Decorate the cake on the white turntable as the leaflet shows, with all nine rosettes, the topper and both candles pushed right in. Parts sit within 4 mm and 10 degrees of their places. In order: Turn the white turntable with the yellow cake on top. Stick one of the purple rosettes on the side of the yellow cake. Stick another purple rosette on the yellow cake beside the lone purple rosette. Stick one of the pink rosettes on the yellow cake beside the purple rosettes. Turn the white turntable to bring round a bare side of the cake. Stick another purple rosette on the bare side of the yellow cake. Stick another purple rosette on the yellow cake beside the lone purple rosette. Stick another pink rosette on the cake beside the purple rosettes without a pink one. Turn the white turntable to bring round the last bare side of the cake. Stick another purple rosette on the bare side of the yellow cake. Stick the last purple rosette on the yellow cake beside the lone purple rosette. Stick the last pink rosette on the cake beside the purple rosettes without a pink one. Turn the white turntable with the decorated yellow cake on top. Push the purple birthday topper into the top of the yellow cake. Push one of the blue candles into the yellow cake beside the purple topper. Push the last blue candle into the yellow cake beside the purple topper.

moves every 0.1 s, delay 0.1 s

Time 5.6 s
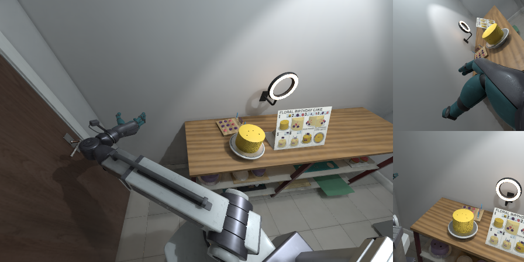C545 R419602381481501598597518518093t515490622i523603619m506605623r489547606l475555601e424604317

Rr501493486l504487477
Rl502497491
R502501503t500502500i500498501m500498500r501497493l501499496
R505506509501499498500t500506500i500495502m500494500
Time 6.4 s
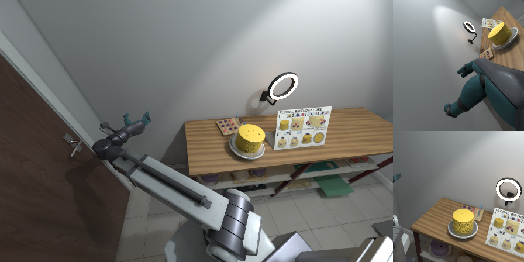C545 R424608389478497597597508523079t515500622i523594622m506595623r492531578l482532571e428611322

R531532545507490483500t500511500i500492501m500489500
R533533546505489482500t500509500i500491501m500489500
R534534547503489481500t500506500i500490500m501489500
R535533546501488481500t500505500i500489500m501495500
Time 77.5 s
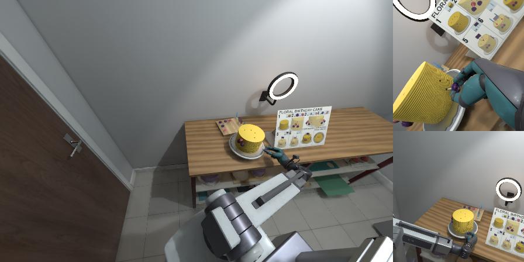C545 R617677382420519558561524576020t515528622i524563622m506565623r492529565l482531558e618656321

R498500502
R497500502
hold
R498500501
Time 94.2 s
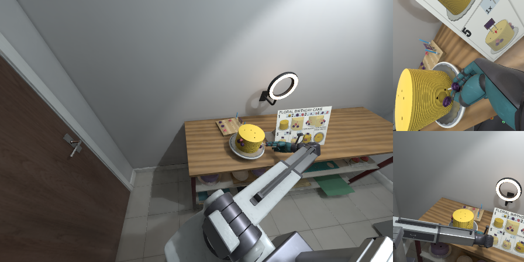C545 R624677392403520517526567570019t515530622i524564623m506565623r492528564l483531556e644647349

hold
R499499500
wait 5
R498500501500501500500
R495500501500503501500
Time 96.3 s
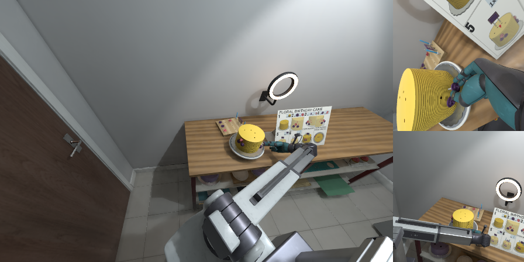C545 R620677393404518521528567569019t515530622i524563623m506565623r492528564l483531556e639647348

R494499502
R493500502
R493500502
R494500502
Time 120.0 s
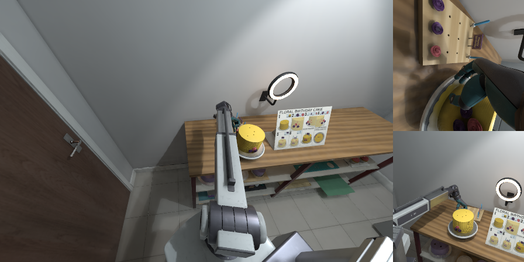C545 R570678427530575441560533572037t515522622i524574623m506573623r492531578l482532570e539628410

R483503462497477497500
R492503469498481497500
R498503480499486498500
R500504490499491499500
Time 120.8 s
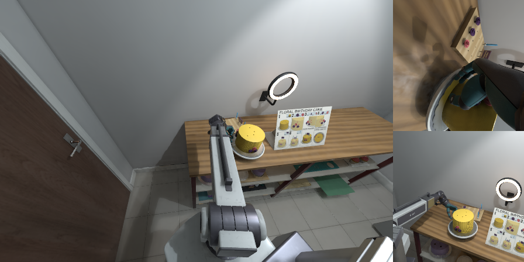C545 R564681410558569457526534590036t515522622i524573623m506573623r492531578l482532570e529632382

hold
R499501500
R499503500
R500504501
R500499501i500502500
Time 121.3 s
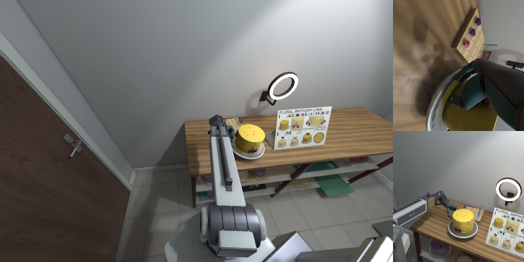C545 R563680409557569456528534590035t515522622i523571623m506573623r492531578l482532570e528631381

hold
hold
hold
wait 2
R501501502500502500500
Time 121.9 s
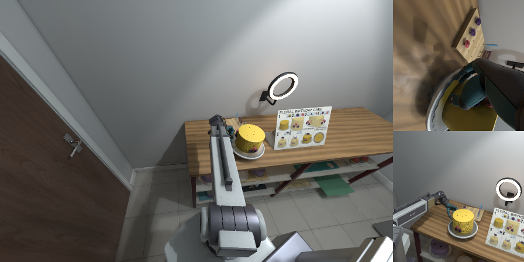C545 R564681410558569457526534590036t515522622i524573623m506573623r492531578l482532570e529632382

R502502506500504499500
R504503511500507499500
R506503516500511499500
R509502519500514500500
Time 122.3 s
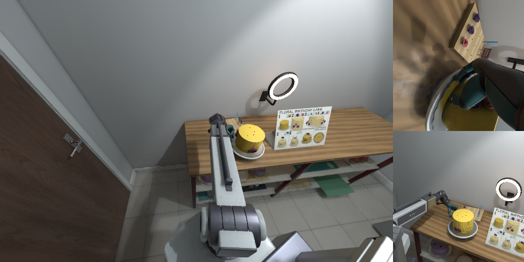C545 R564680412554569452535534587035t515522622i523570623m506573623r492531578l482532570e529632385

R512501521500517500500i501504500
R515501522500519500500i501505500
R517501521499519500500i501505500
R519501520499519500500i501506501
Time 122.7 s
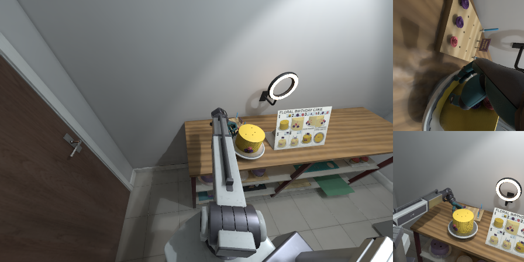C545 R570681421541569441554534577035t515522622i523571622m506573623r492531578l482532570e534633401

R521502518500519500500
R522502516500518500500i501506501
R522502513500518500500
R519502510499516500500
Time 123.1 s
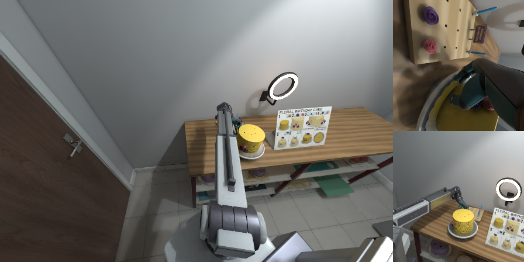C545 R577680426523569431574534559035t515522622i523571623m506573623r492531578l482532570e543632416

R517501507499513500500i502507500
R513501505500509500500
R509502503500507500500
R505502502
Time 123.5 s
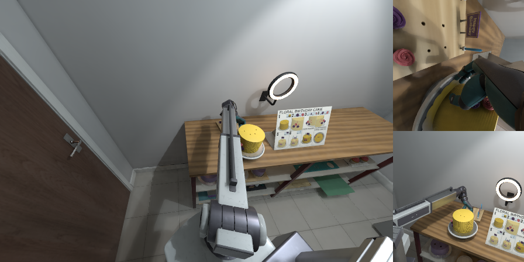C545 R584681431511569429583534545036t515522622i523573623m506573623r492531578l482532570e553633427

hold
R500502501500500500500
Ri502506501
hold
R498499502i503507501
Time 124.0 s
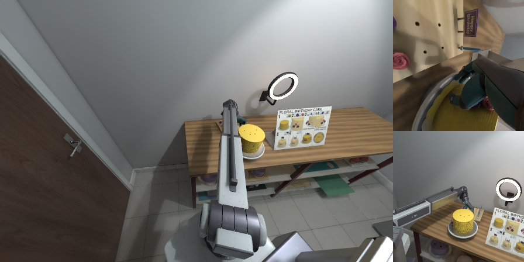C545 R584680429509569428584533543036t515522622i523572623m506573623r492531578l482532570e554632426

R497494505500498501500
R493492509502495502500
R488494513505489503500i500501500
R483499516508483504500i498496499
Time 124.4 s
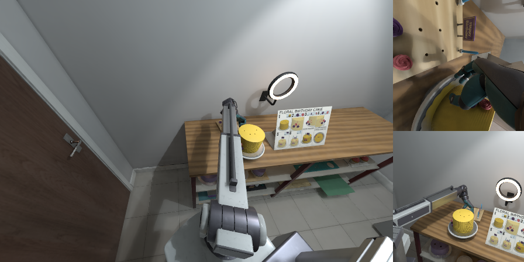C545 R583679433512571431580534549039t515522622i526579624m506573623r492531578l482532570e553631428

R480502517510479506500i498495499
R481502516512477507500
R481503515513475507500i499498500
R481503514513475507500i500499500
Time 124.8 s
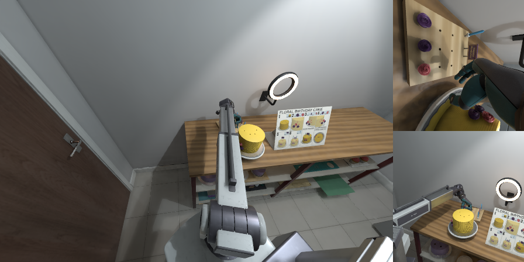C545 R575680442527583450554530579036t515522622i524574623m506573623r492531578l482532570e546628418

R481503514513475507500
R481503515513475507500
R481504515513475507500
R480504517513476507500
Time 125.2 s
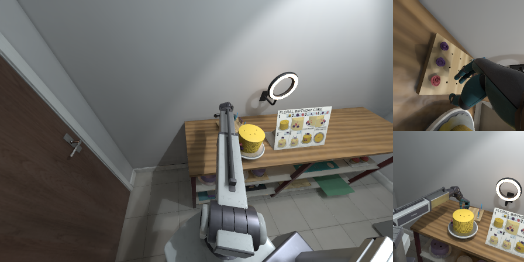C545 R568680446531591473525520595036t515522622i524573623m506573623r492531578l482532570e545627409

R478506519512477507500
R479508518510480506500
R483509516508485505500
R488508512506489504500
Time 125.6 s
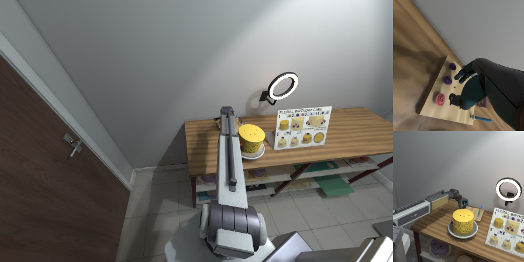C545 R559684456528596498491504599036t515522622i524573623m506573623r492531578l482532570e546631405

R493507506504493503500
R497505502
R499502501501499501500
hold
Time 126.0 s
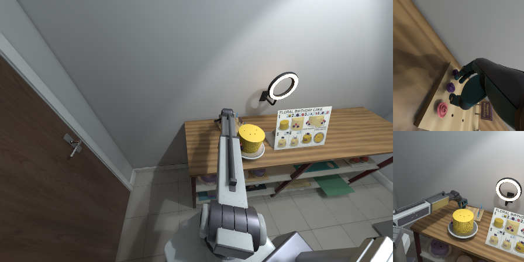C545 R557686457525597504484500599036t515522622i524573623m506573623r492531578l482532570e547634404

hold
hold
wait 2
R499505500500499499500t500503500i500498500m500497500
R498510500t500505500i500496500m500495500
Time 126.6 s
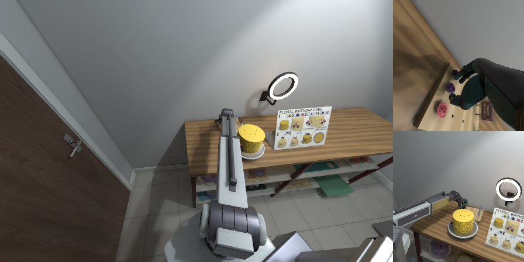C545 R557686458525597504484500599036t515522622i524573623m506573623r492531578l482532570e548634404

R498511500t500505500
R499509500t500505500i500496500m500495500
Rt500504500i500496500m500495500
R500502501t500504500i500496500m500495500
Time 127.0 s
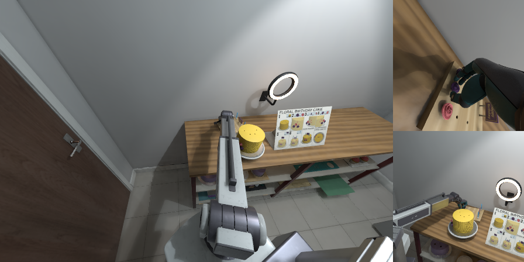C545 R556690457526597504483500599024t515528622i524567623m506566623r492531578l482532570e547638404

Rt500499500i500496500m500501500
Ri500496500m500501500
Ri500496500
Rt500505499i499500500m500497499
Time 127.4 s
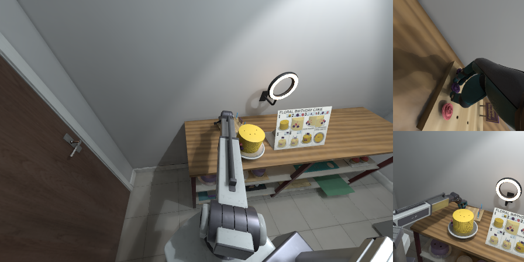C545 R557690457526597504483500599023t515527622i524564623m506567623r492531578l482532570e547638404

Rt501510498i499499500m500495499r500499497l501500498
Rt501508498m500497499r500499496l501499496
Ri500497499m500497499r500499496l502499496
Rt501507498m500496499r500499496l501499496
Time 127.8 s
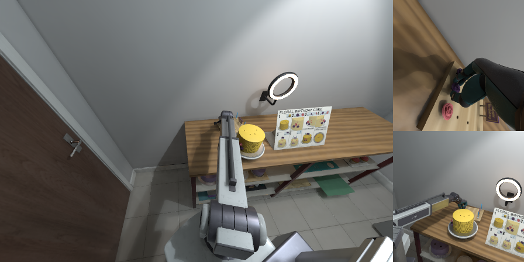C545 R557690457526597504483500599021t515529622i524564623m507566623r492530575l482531567e547638404

R499499500t501508498i499496499m500495498r500499496l501500496
R499493500i499496499r500499496l501500496
R499486501r500499496l501500497
R501480501500501502500r500499496l501500497
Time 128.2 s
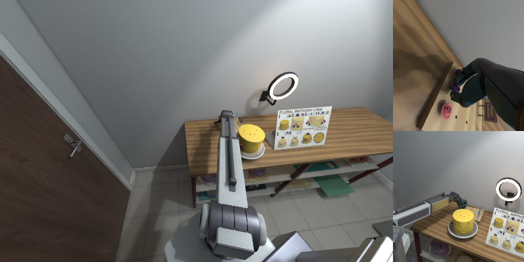C545 R556688459526597505482500598021t515529622i523564623m507565623r492529570l483531562e548636405

R504476500501503505500
R514469498501505511500m499496499r500500496l500500498
R526465495502508516500
R539463490502510519500
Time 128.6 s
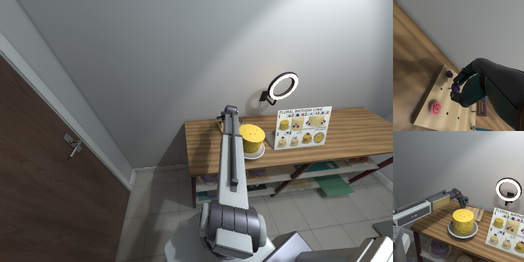C545 R562676458512599505489496599021t515529622i523564623m506565623r492528567l483531559e557626404

R548464486502510520500t500510497m500495498r500500497l501500499
R552468484502510520500t500511497i500495499
R554472482502510519500m500494498
R554476478502510519500r499501498
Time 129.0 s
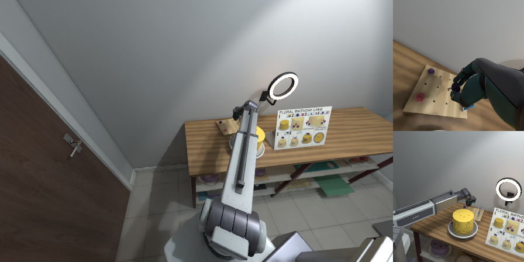C545 R579662450487599508505493600020t515529622i524564623m506565623r492528565l483531557e574617397

R555479475502510520500
R554482472502510520500
R552485470502510520500
R550489466502510520500
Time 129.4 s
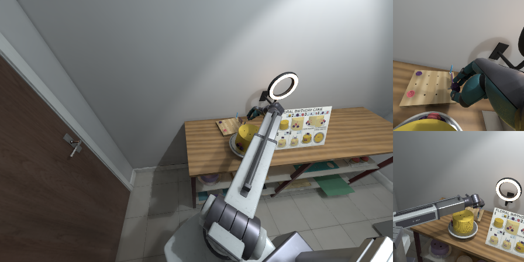C545 R604653437458589517524493597020t514529622i524563623m506565623r492529565l483531557e606613381

R548492462502510521500
R544497457503511522500
R540502452503512523500
R532509448502512524500
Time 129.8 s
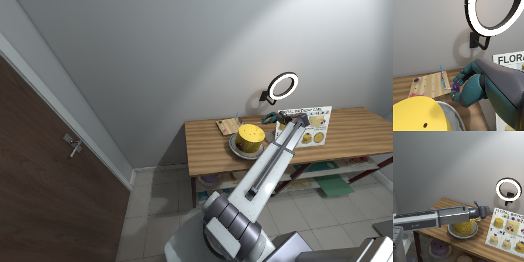C545 R620650421438573528539498592020t514529622i524563623m506565623r492529565l483531557e622616367

R523515446502511524500
R511522444502511523500
R500526445502511522500
R490529451502510520500t502511497r500500498
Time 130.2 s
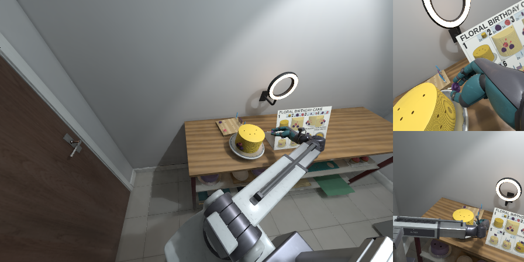C545 R628658395422544545554512583020t514529622i524563623m506565623r492529565l483531557e631634336

R483528461501508517500
R481523472501506514500
R483516483500504510500
R488509493500503507500
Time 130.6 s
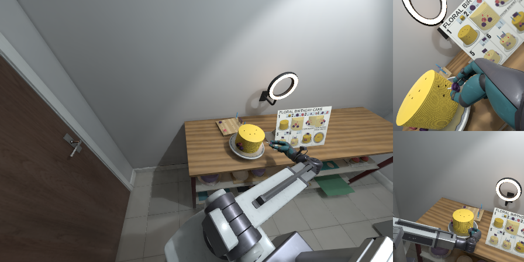C545 R621667383420525554559522578020t515529622i524564623m506565623r492529564l483531557e623646322

R493504499500502504500
R497501501
hold
hold
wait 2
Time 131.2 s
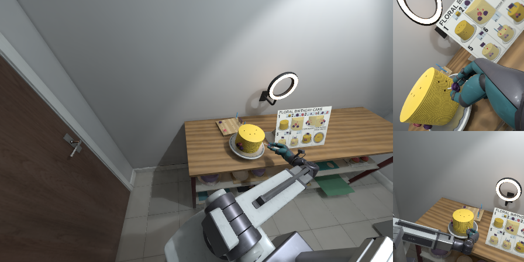C545 R619668382420522556560524577020t515529622i524564623m506565623r492529564l483531557e621648321

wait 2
R498500501
R496499501499499499500
R495499502498498498500
R495499503498498498500
R495499503
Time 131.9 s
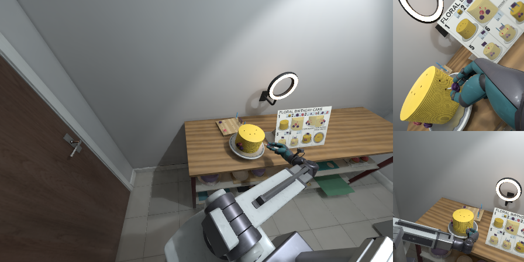C545 R618668383419525553559524577020t515529622i524564623m506565623r492529564l483531557e620646322

R496499502
hold
R498500502
R498500502
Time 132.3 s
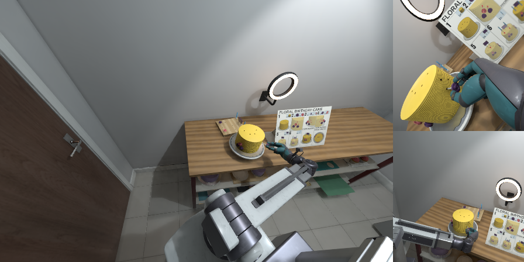C545 R617668384419525553558524577020t515529622i524564623m506565623r492529564l483531557e620646323

R497500502
hold
R497499502
R497499502
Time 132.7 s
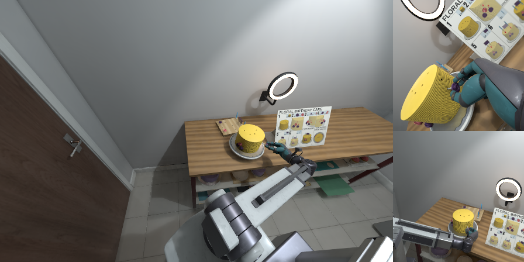C545 R617668384419525553558524577020t515529622i524564623m506565623r492529564l483531557e619646323

R496500503
R495500504
R494500504
R494500504
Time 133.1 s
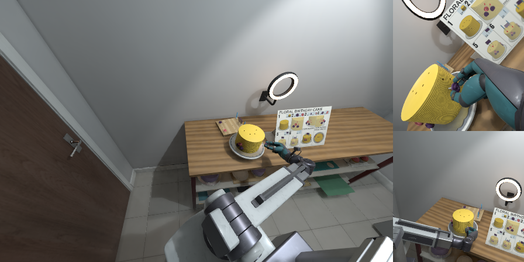C545 R615668385419525553559524577020t515529622i524564623m506565623r492529564l483531557e617646324

R494500504
R495500504
R495500503
R495500503
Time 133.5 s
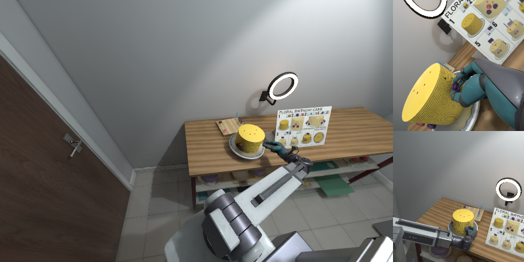C545 R613668387419525553558524577020t515529622i524564623m506565623r492529564l483531557e616646325

R495499503
R496499503
R497500502
R497500502
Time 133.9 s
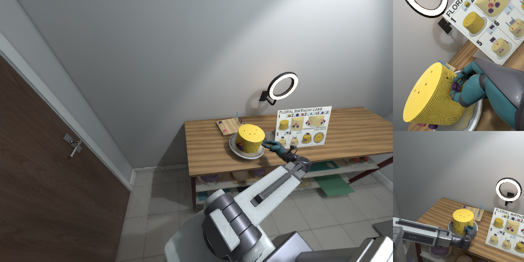C545 R612668388419525553558524577020t515529622i524564623m506565623r492529564l483531557e615646326

hold
R499500501
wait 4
Rt500511497i499495499
Rt500509497m500495498
Rt500504499i499498500m500498499r500500499l501500500
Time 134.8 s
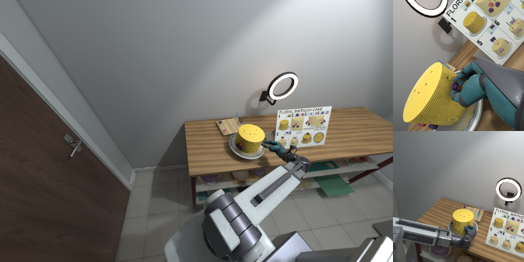C545 R612668388419525553558524577020t515529622i524564623m506565623r492529564l483531557e615646326

Rt501500500i500501500m500501500r500501500l500501500
R498500501t500499500r499500500l500500501
Ri500501500m500501500r499500500l500500501
Rt500499500i500501500m500501500r500499500
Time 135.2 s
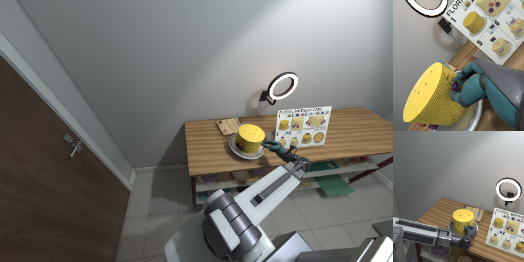C545 R611668388419525553558524577023t515528622i524565623m506567623r492529565l483531557e614646326

Rt500498500i500503500m500502500r500500499l501500500
Rt500497500
Ri500503500
Ri500501500
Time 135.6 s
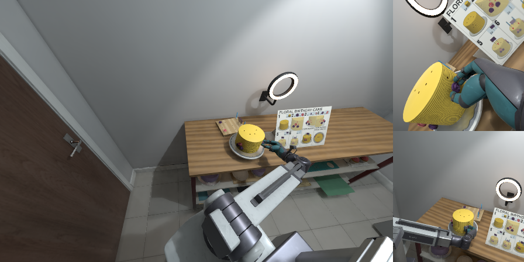C545 R611668388419525553558524577026t515527622i524567623m506568623r492529565l483531557e614646326

hold
hold
R506499496t500498500i501503500m500503500r500500501l500500502
R512497492500499499500t500497500i500506500m500504500r500501507l499501505
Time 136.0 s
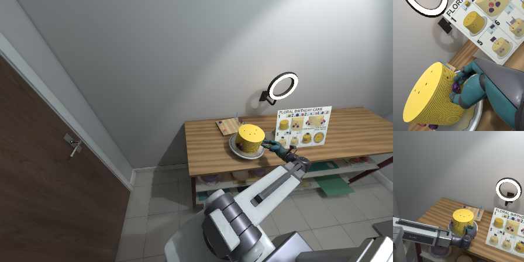C545 R611668388419525553558524577028t515525622i524568623m506569623r492529565l483531557e614646326

R516485493499497494500i500505500m500504500r500501506l500501506
R515471499499494488500i499502500l500501509
R505457513498492484500r499502507l500501508
R493450527498490482500l500500506
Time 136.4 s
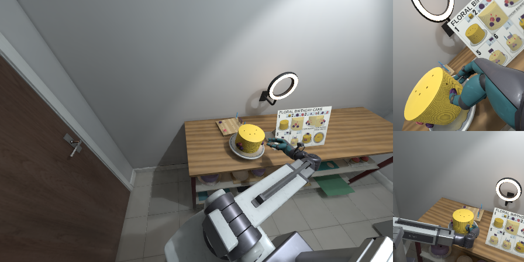C545 R618660385420535548556519580036t515522622i524573623m506573623r492530572l482532565e620639325

R482454539498490480500r499501503l500501504
R473463547499490479500r500500502
R466476553499489479500r500500501
R461487555498489479500
